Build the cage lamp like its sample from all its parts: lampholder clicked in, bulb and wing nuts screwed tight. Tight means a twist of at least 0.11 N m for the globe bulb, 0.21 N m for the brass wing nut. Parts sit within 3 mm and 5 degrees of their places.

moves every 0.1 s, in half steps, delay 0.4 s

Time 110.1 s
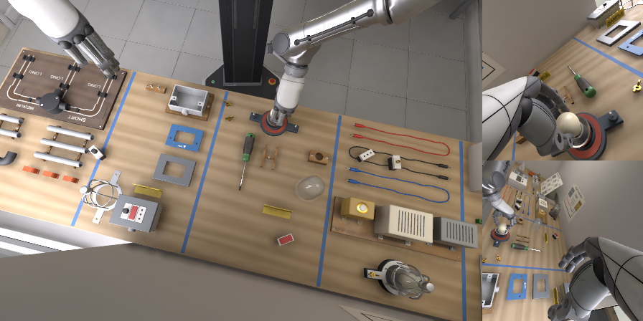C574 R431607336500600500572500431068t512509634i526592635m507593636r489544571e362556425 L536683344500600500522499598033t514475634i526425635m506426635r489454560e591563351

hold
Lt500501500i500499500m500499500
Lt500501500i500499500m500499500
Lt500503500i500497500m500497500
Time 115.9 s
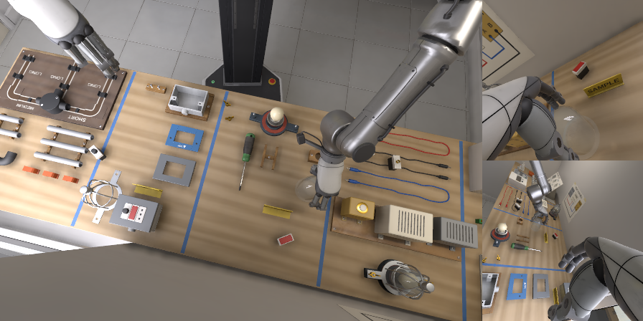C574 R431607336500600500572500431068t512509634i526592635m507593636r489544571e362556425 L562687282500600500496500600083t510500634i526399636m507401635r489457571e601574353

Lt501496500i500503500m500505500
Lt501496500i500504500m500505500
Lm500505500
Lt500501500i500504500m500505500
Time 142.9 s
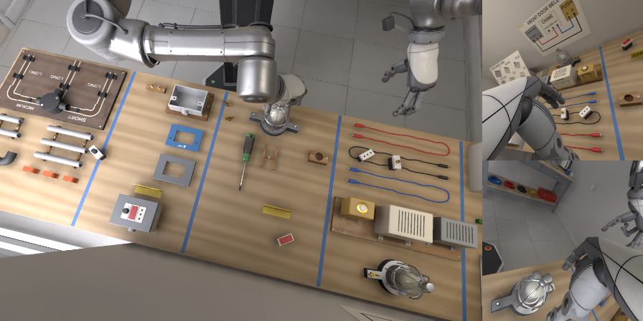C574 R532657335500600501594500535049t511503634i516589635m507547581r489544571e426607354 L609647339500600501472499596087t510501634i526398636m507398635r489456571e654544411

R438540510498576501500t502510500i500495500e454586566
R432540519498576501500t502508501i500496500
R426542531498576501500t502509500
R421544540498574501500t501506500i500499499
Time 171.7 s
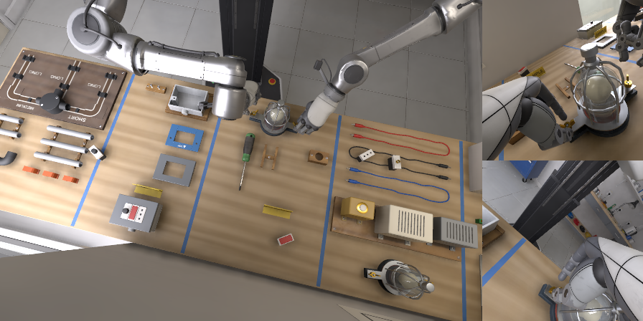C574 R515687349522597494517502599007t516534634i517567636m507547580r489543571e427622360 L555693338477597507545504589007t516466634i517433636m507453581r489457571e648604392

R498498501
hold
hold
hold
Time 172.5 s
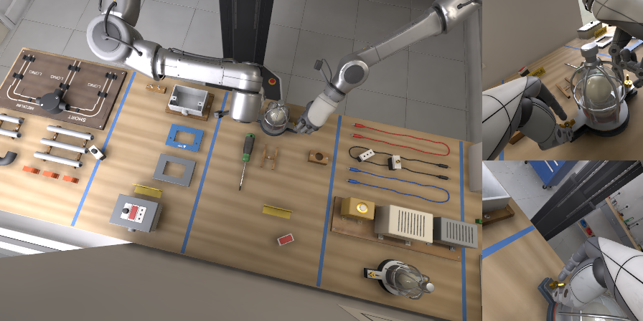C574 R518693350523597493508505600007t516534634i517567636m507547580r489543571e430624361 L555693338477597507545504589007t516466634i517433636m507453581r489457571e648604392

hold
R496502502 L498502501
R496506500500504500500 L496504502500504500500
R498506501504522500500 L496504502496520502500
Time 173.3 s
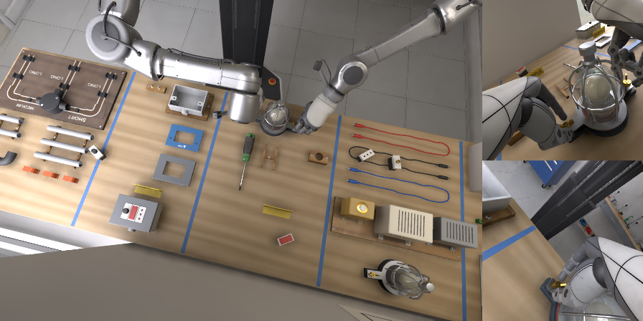C574 R517694349523597493515504599007t516534634i517567636m507547580r489543571e428625362 L555694338477597508551505586007t516466634i517433636m507453581r489457571e647604392

R497500504524604491500 L498498501478592506500e461480446
R496500502524606491500 L498496501479594508500
R499498503523606491500 L501498502480594505500
R499498503523606491500e487604630 L500498500478594506500
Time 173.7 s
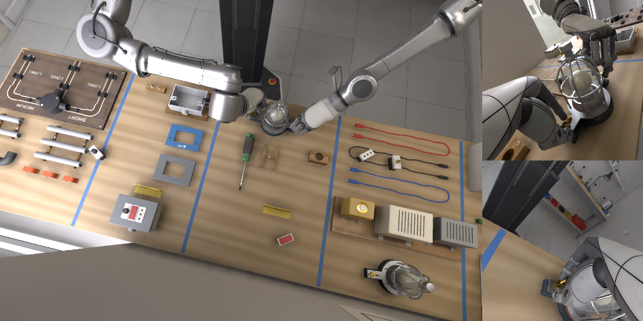C574 R517694349522597493569489572008t516534635i517567636m507547580r489543571e415633372 L555694338477597506587518546007t516466634i517433636m507453581r489457571e645599386

R502498504522606490500 L498498501478596506500
R502498504522606490500i499498499 L498498501480596505500
R501498502523608491500e614620669 L498498501480594505500t500499500
R498498501523608493500 L498498501478594506500
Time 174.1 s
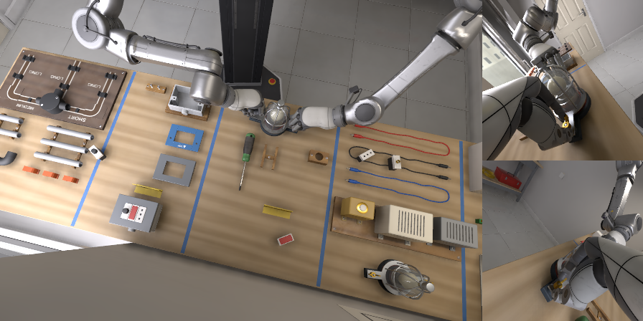C574 R517694349522597494598478498008t516533635i517568636m507547581r489543571e406648394 L555694338476597506594524476007t516466634i517433636m507453581r489457571e634598375

R496498502522608494500t501503499e653566629 L498498501478594504500
R497500504522608496500e621534573 L496498500478596504500
R499500503524606495500e587512514 L496498500478594504500i500501499
R498500501522602496500e567502477 L496496500479588503500i500502499
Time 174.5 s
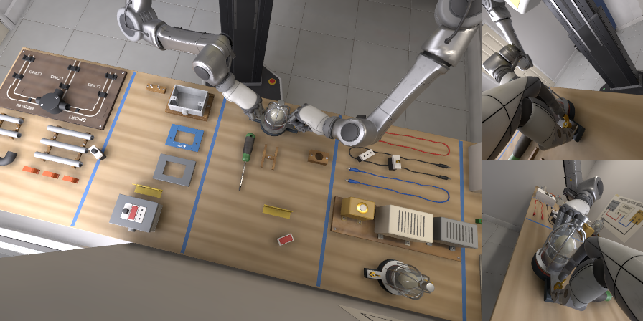C574 R517694349524597495565480426009t516532635i517567635m507547581r489543571e427673428 L555694338476597507553519417008t516467635i516432636m507453581r489457571e619598364

R498498501521592497500e557498457 L495496503481582502500t500498499
R499498503516574497500e546496452 L495498503484566503500
R499498503511554499500e542496467 L496498502490548503500
R499498503507530501500i499500501 L496496502494526501500
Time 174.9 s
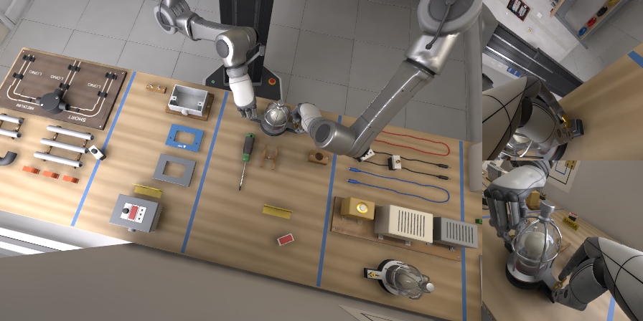C574 R517694349524597494492496400007t516534634i517567635m507547581r489543571e447677436 L555694338476597507487504401008t516467635i516432635m507453581r489457571e606593356

Ri499501501 Lt500497499i500503499m500500499
R499498503 Lt500493498i501507498m500500497r500500498
Lt501489497i502511497m500500496r500500497
Lt501488497i502512497r500500497
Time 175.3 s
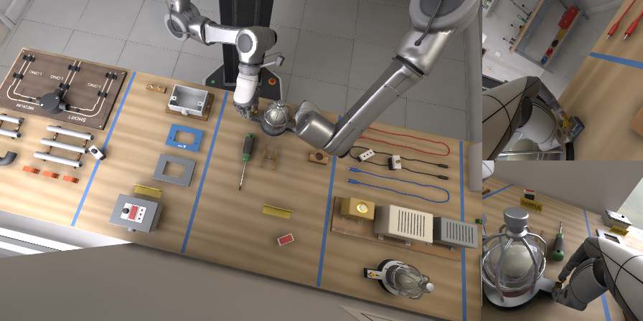C574 R517694349524597493452505412007t516534634i517567635m507547581r489543571e456677430 L555694338477597507452495412007t516466634i516433635m507453581r489457571e600588353

Lt500491498i502511497m500500497r500500497
Ri500500499 Lt500493498i501509497m500500497r500500497
R501498502 Lt500497499i501506498m500500497r500500497
Lt499499500i500504499m500500497r500499497
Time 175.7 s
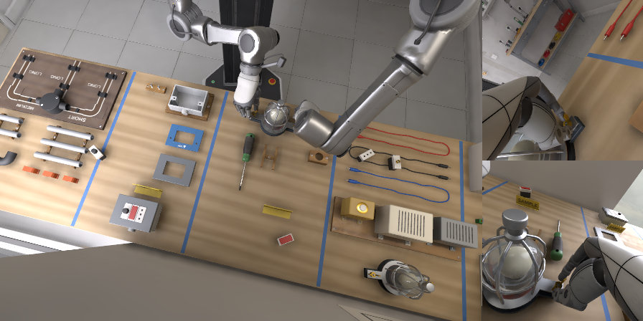C574 R517694349523597493452505412007t516534634i516567636m507547581r489543571e456677430 L555694338477597507452495412001t517461633i517436635m507453577r489457569e600588353

Lt499500500i500502499m500500497r500499497
Rt500500501 Lt499501500i500501499
L499500503500502500500t499501500i500501500m499500500r500499501
Re482496476 Lt499502500i500500501m500500502r500500503
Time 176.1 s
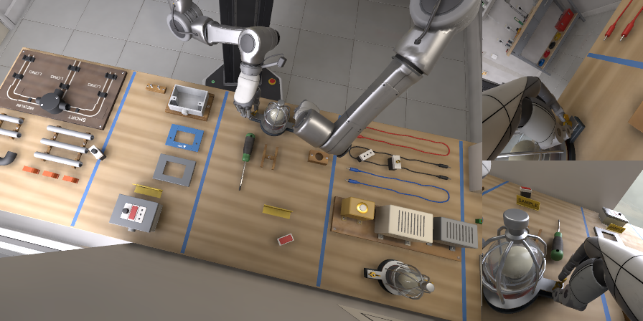C574 R517694349523597493452505412007t516534634i517567635m507547581r489543571e457677430 L555694338477597507452495412001t517462633i517436635m507452574r489456565e600588353

Re452488441 Li500501500m500500503
Re434478418 Lr500501502
Rt500500499e434470409 Lt500499500m500500502r500501502
Re440462407 L498498501m500500502
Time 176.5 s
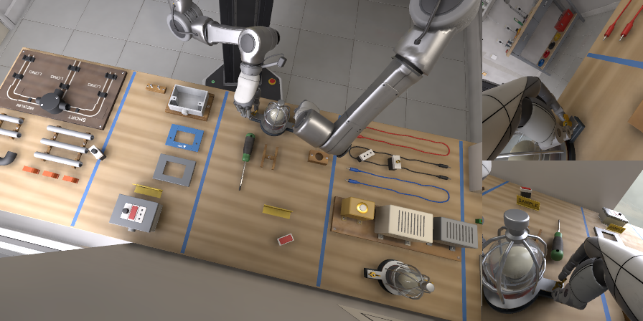C574 R518694350523597493452505412007t516534635i517567635m507547581r489543571e455676428 L555694338477597507452495413003t516463633i517435635m507452573r489455565e600588353

Re446454406
Re458456418 Li500502500
Ri499500501 Li500502500
R498498501t500504499i500498500m500500499 Li500501500r500500501
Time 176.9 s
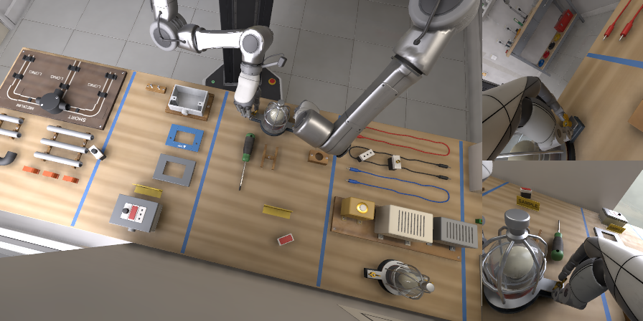C574 R517694349523597492452505412008t516534634i517567635m507547581r489543571e441670410 L555694338477597507452495413004t516463633i517434635m507453576r489456567e600588353

Rt501508498i501494498m500500497r500500498e497494493 Lt500500501
Rt501505499i501497499m500500496r500500497 Lm500500501
Ri500497499r500500497 Lr500500501
R498498501498488501500i500499500m500500497r500500497 L499496503502488499500
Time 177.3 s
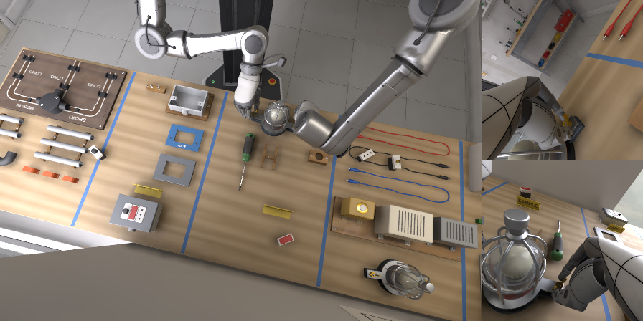C574 R517694349523597493452505412008t516533634i516567636m507547580r489543571e436665400 L555694338477597507452495413003t516463633i517434635m507453576r489456568e600588353

R500494500492468502500m500500497r500501497 L500494504507468497500m499500501
R500490500487444504500e431462467 L500490504513444496500i500502500
R498488501482424504500e408442455 L499488503518422496500t500501500i500499500
R498486501478408506500t499497501i499504501m500500502r500499505e395422453 L499488503522408494500t500503500i500498500m500500502r500500502e551522524
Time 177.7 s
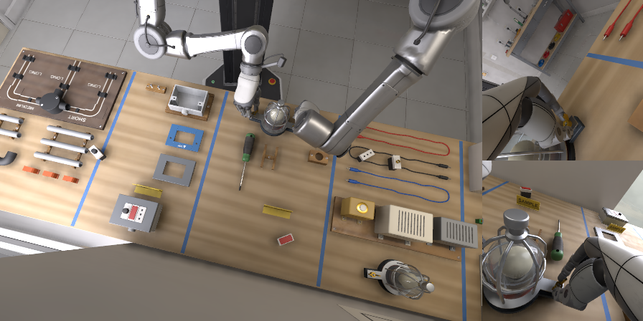C574 R517694349523597493455504411004t516536634i517564635m507547576r489543568e434664399 L555694338477597507455496411004t516463634i517434635m507453577r489456569e601588354

R499484503478400504500r500499506e396406450 L499486503523400493500
R500484504478396504500e408394447 L501484502524398495500
R498486505476396505500m500500502e426386442 L502486504524396495500
R497488504476396505500m500500502 L502490504524396495500
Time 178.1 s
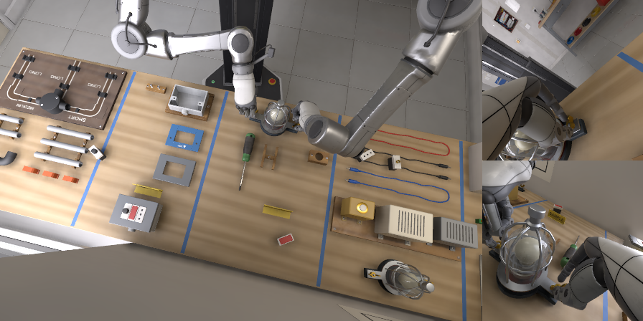C574 R517692349522597493507491401002t516537633i517564635m507547575r489544567e417653391 L555692338477597507507509401004t516464634i517435635m506453578r489456570e609592357

R498492501478396506500m500500502 L502494504524396495500
R500496500478396506500m500500502 L502498504523396493500
R500496500478396506500 L501498502523396493500
R497496499478396506500 L501498502522396494500
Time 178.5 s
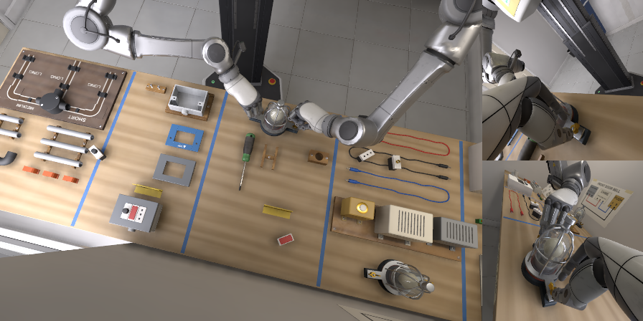C574 R518690349522597492575478437007t516534635i517567636m507547578r489543572e401629379 L555689338478597507575522437007t516466634i517434635m507453580r489456571e626594367

R497496499477396507500 L502498504522396494500
R497498499477396509500e617392430 L500498504522396494500
R497500499477396509500 L500500504522396494500
R496504500478398510500 L500502504522400494500
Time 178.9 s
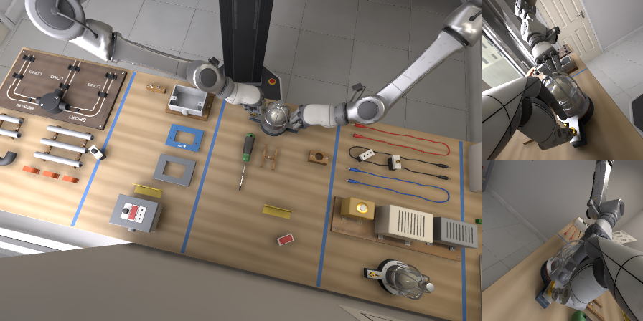C574 R518689349523597492597478512008t516534635i516567636m507547580r489543572e409601360 L555689338478597508597521512007t516466634i517433635m507453580r489456571e641594380

R496508502478404510500 L498508505521406492500
R498512501482420509500 L497512504516418492500
R498514501486438507500 L497514504513436494500
R499514503494470505500 L495514504505472497500
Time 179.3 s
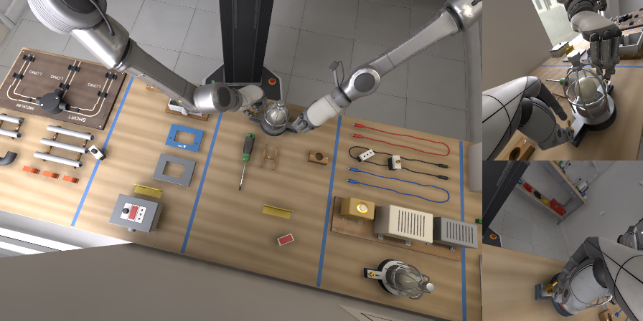C574 R518690349524597492561491579007t516534635i516567636m507547580r489543572e433583348 L555690338476597508561508579007t516466634i517433635m507453580r489456571e648598390

R499512503504514500500 L495512503496516500500
R497510504513552496500 L495508503486552502500
R496504502517576494500 L496502502480576505500
R496500502522590494500 L499498503478592506500
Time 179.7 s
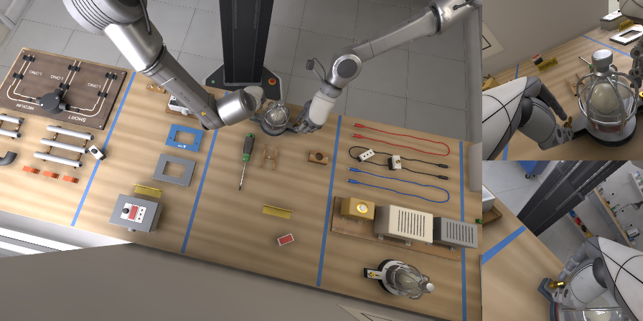C574 R518693349523597493521502598007t516534635i516567636m507547580r489543572e448580346 L555693338476597507521498598007t516466634i517433635m507453580r489456571e646606391

R499498503523600493500 L499496503475600508500
R498498501523604491500 L499496503475604508500e469480453
R498498501523604491500 L499496503477604507500
R499498503523604491500 L499498503477604507500
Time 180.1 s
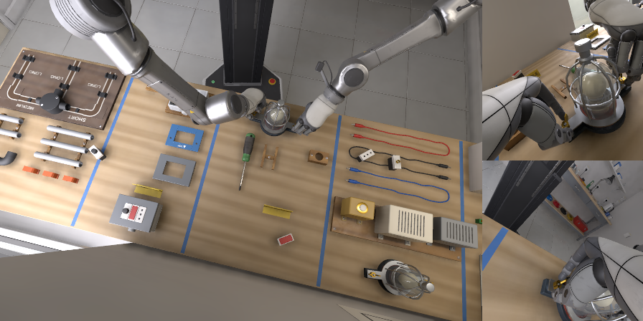C574 R518694349523597494566490574008t516534635i517567636m507547580r489543572e432588349 L555694338477597507566510574007t516466634i517433635m507453580r489456571e647602390

R499498503523604491500 L498498501477604509500t500499500
R496500502523604491500t500502499m500500501 L499498503477606507500
R496500502523604491500t501503499 L501498502476606505500e417498429
R497498504523606491500 L500498500476604505500t500498499
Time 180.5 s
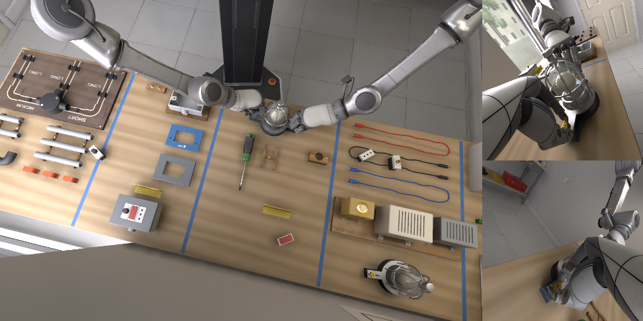C574 R518694349522597494597478504009t515532635i517567636m507547580r489543572e409606361 L555694338477597506597523504008t516467635i517432636m507453580r489456571e640599381

R499498503521606492500e540630589 L498498501476604505500
R499498503521606492500 L499498503476606505500i499501500
R501498502522606494500i500499499e592604562 L498496501478606504500
R501498502522602496500t500503499 L498496501478602504500t500498500
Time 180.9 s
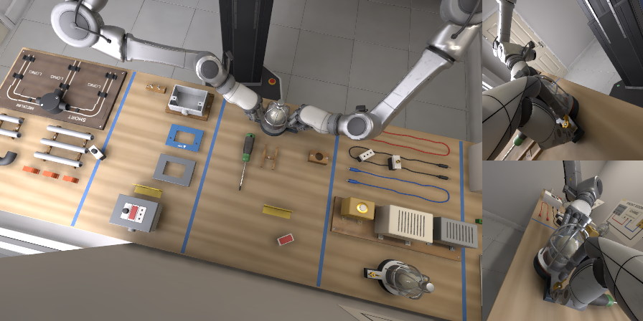C574 R518694349523597495570480432008t516533634i516568636m507547580r489543572e402636384 L555694338476597506570521431008t516467635i517432636m507453580r489456571e625599368

R501498502520596495500i500499500e615572545 L498496501478594504500i500501500e432468464
R502498504516582497500 L497498504481582502500t501498500
R502498504513564498500 L497496504486564502500
R501496502509542500500 L499496503492542502500
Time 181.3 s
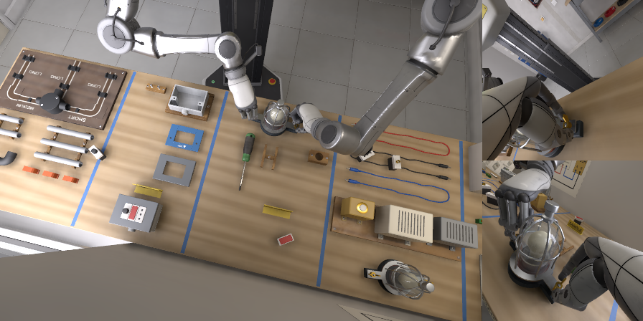C574 R517694349524597494501494400008t516533634i517567635m507547580r489543572e419659398 L555694338476597507500507400008t516466634i516432636m507453580r489456571e609595358

L498496501496520500500
Rt500502500 L497498504
hold
hold
